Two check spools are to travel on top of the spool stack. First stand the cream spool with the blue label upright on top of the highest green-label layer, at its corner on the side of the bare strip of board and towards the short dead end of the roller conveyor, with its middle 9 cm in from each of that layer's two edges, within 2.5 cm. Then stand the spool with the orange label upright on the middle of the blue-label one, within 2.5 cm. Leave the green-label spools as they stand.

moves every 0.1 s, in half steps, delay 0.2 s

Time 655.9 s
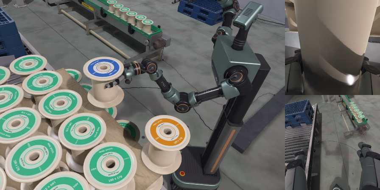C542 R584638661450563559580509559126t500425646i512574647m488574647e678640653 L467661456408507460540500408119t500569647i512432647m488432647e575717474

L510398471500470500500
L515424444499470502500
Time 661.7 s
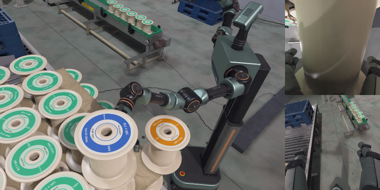C542 R584638661450563559580509559126t500425646i512574647m488574647e678640653 L484646349472507404596500472126t500593634i512409635m488409635e568674433

L512510542498488499500
L519512555497484498500
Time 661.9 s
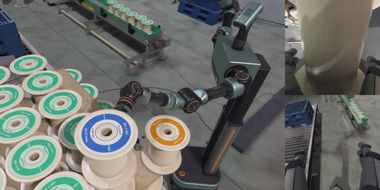C542 R584638661450563559580509559126t500425646i512574647m488574647e678640653 L484647351474506404596499473126t500593634i512409635m488409635e568675434

L528516570495480497500
L537520580493476496500
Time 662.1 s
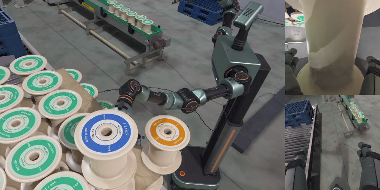C542 R584638661450563559580509559126t500425646i512574647m488574647e678640653 L486648356478506403598499478126t500592634i512409635m488409635e567678436

L545524585493476496500
L551526588493476496500
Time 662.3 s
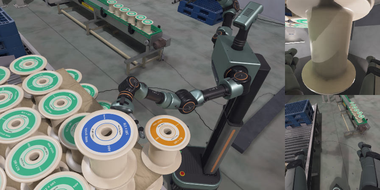C542 R584638661450563559580509559126t500425646i512574647m488574647e678640653 L489650364486504401599497486126t500592635i512409635m488409635e566683439

L554528590493476496500
L553524587493478496500
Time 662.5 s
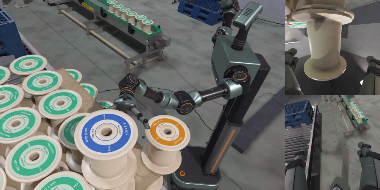C542 R584638661450563559580509559126t500425646i512574647m488574647e678640653 L494653374494501400600495494126t500592635i512409635m488409635e566689444

L555524588496478495500
L555524588496480495500
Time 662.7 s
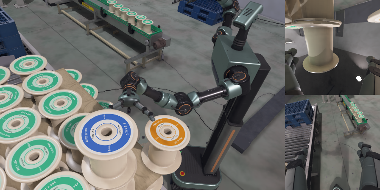C542 R584638661450563559580509559126t500425646i512574647m488574647e678640653 L500656384502499400600494503126t500592635i512409635m488409635e566696448

L557528585496482495500
L557534580498482496500
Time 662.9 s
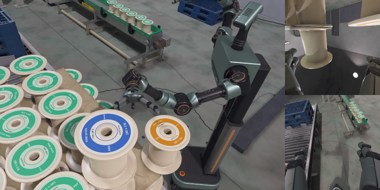C542 R584638661450563559580509559126t500425646i512574647m488574647e678640653 L506659394510497401599492510126t500592635i512409635m488409635e567701454

L559542574498484499500
L563552567497488501500
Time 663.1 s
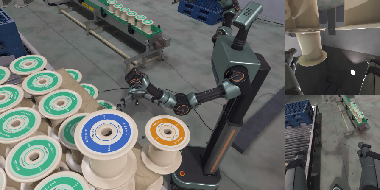C542 R584638661450563559580509559126t500425646i512574647m488574647e678640653 L512662403516496401598490516126t500592635i512409635m488409635e569707459

L562562553497492505500
L558572539498496508500
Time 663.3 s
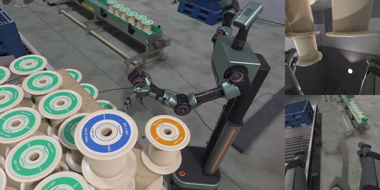C542 R584638661450563559580509559126t500425646i512574647m488574647e678640653 L519668411520495402597490521126t500592635i512409635m488409635e572713464

L550572522498502508500
L542568508499504509500
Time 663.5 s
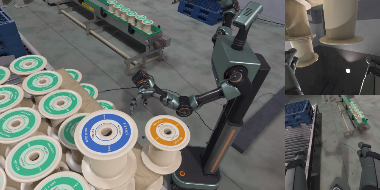C542 R584638661450564559580509559126t500425646i512574647m488574647e678640653 L525675417522495403597493523126t500592635i512409635m488409635e577720468

L531550499499504509500
L519534495499504506500
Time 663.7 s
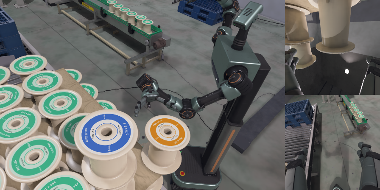C542 R584638661450564559580509559126t500425646i512574647m488574647e678640653 L530683419521495402598496521126t500592635i512409635m488409635e583728471

L509516496
hold
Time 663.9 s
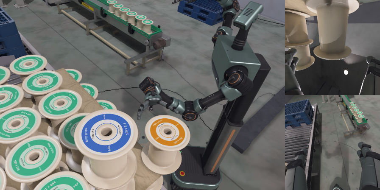C542 R584638661450563559580509559126t500425646i512574647m488574647e678640653 L533688419519495402598499519126t500592635i512409635m488409635e588733471

hold
L502500497
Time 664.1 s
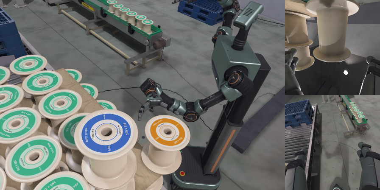C542 R584638661450563559580509559126t500425646i512574647m488574647e678640653 L533689419519495402598500519126t500592635i512409635m488409635e590734471

L503500495t500494504i500503503m500504503
L505498487t500493505i500504504m500505504
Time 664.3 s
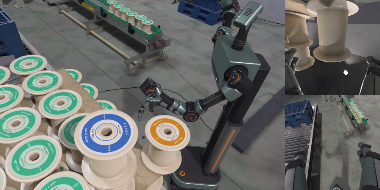C542 R584638661450563559580509559126t500425646i512574647m488574647e678640653 L533689419519495402598500519126t500592635i512409635m488409635e590734471

L508498475t500494504
L509500457t500499500i500502501m500502501
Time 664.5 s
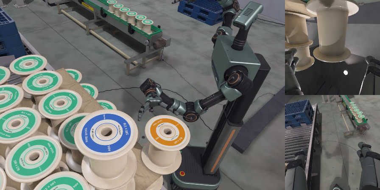C542 R584638661450563559580509559126t500425646i512574647m488574647e678640653 L533689418519495402598500519126t500588637i512411637m488411637e590734470

L514500441t500494503i500505502m500504502
L517498427t500500501i500503502m500502502
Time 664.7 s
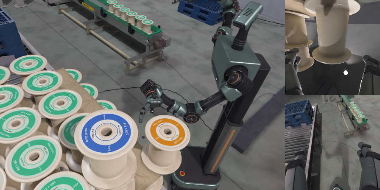C542 R584638661450563559580509559126t500425646i512574647m488574647e678640653 L534689415519495402598500519126t500586639i512412638m488413639e590734469

L518498418t500496502i500504502m500504502
L518500422t500489505i500509505m500509505
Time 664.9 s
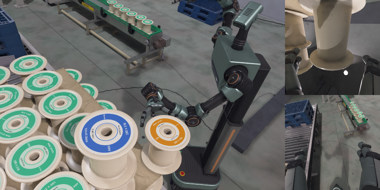C542 R584638661450563559580509559126t500425646i512574647m488574647e678640653 L535689408519495402598500519126t500584640i512415639m488415639e591735463

L516498433t500501499i500499500m500500501
L512498452i500498499m500498499
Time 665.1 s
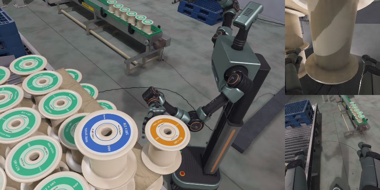C542 R584638661450563559580509559126t500425646i512574647m488574647e677640653 L537689399519495402598500519126t500583641i512417640m488416641e592735454

L510498464
L506498474i500498499
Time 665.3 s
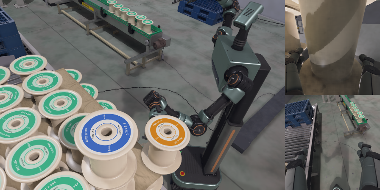C542 R584638661450563559580509559126t500425646i512574647m488574647e677640653 L538689393519495402598500519126t500580642i512419642m488418642e594734446

L506498478m500499499
hold
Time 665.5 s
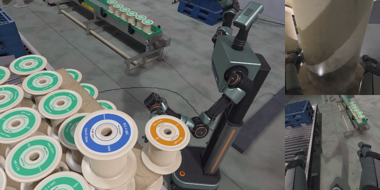C542 R584638661450563559580509559126t500425646i512574647m488574647e678640653 L539689389519495402598500519126t500585640i512416641m488417641e595734442

hold
hold
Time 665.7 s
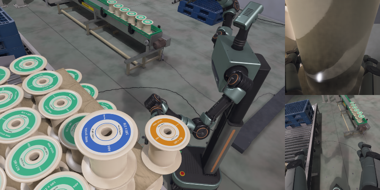C542 R584638661450563559580509559126t500425646i512574647m488574647e678640653 L539689387519495402598500519126t500585639i512415640m488416640e596733439

L503498499
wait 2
L502500497
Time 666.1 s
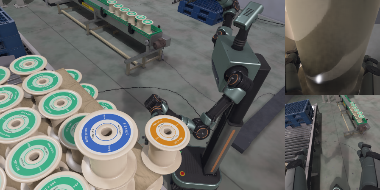C542 R584638661450563559580509559126t500425646i512574647m488574647e678640653 L539689387519495402598500519126t500585639i512415640m488416640e596733439

L500500496
hold
hold
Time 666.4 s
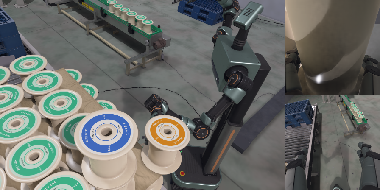C542 R584638661450563559580509559126t500425646i512574647m488574647e678640653 L539689387519495402598500519126t500585639i512415640m488416640e596733439

hold
Lt500495503i500505503m500503502
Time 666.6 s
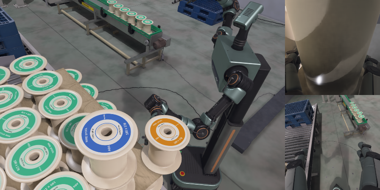C542 R584638661450563559580509559126t500425646i512574647m488574647e678640653 L539689387519495402598500519126t500585639i512415640m488416640e596733439

hold
Li500505503m500503503
Lt500497502i500505503m500503502
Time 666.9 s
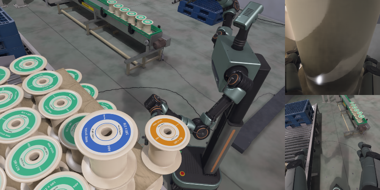C542 R584638661450563559580509559126t500425646i512574647m488574647e678640653 L539689387519495402598500519126t500583640i512417641m488417641e596733439

Lm500504503
Lt500498502i500504503m500506504
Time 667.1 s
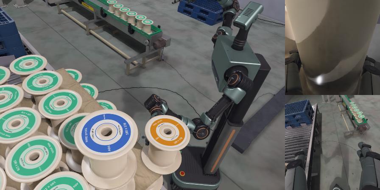C542 R584638661450563559580509559126t500425646i512574647m488574647e678640653 L539689387519495402598500519126t500581642i512420643m488418642e596733439

Lt500497502i500505502m500506503
Lt500501499i500505501m500507502
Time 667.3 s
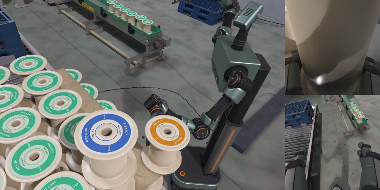C542 R584638661450563559580509559126t500425646i512574647m488574647e678640653 L539689387519495402598500519126t500580643i512423645m488421644e596733439

Li500506501m500508501
Li500499500
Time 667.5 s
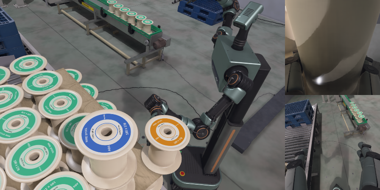C542 R584638661450563559580509559126t500425646i512574647m488574647e678640653 L539689387519495402598500519126t500579644i512425646m488424646e596733439

Lm500505500
Lm500505500
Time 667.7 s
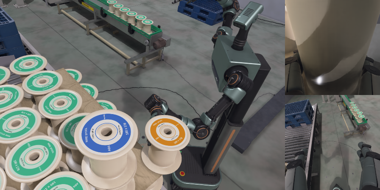C542 R584638661450563559580509559126t500425646i512574647m488574647e678640653 L539689387519495402598500519126t500580642i512428646m488431647e596733439

Lm500505500
Lm500505500
Lt500485506i500506502m500505501
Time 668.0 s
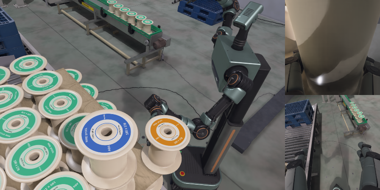C542 R584638661450563559580509559126t500425646i512574647m488574647e678640653 L539689387519495402598500519126t500581642i512425646m488433647e596733439

Lt500473509i500515505m500514503
Lt500464508i500524506m500523503
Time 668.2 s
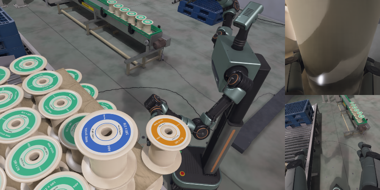C542 R584638661450563559580509559126t500425646i512574647m488574647e678640653 L539689387519495402598500519126t500581642i512425646m488435647e596733439

Li500522505m500529503
Lt500473505i500522505m500531503
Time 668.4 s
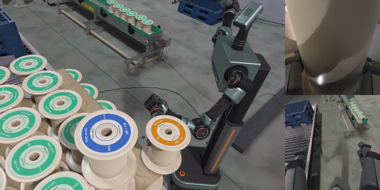C542 R584638661450563559580509559126t500425646i512574647m488574647e678640653 L539689387519495402598500519124t500573645i512429647m488434646e596733439

Lm500532503
Lt500474505
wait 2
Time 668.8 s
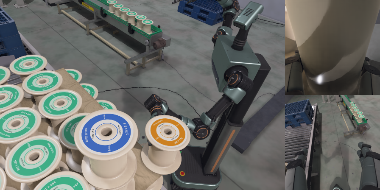C542 R584638661450563559580509559126t500425646i512574647m488574647e678640653 L539689387519495402598499519120t500570646i512431648m488434647e596733439

L502488497499500502500
L502474497499502502500
L503452499499504502500
L506432501500508500500
